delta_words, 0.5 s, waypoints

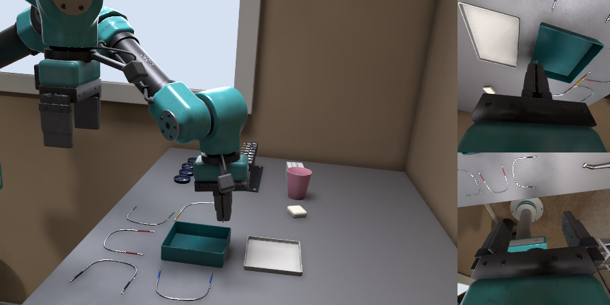R -218 183 649, 0 100 0, -8 0 -100, 94. L 15 359 774, 12 99 0, -99 12 9, 2. Camera 443, 2 30 95, 100 -6 0

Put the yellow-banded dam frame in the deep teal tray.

R right 0 L left 7 down 13 near 28 tipnear 1 ccw 1 tipright 3 close 2
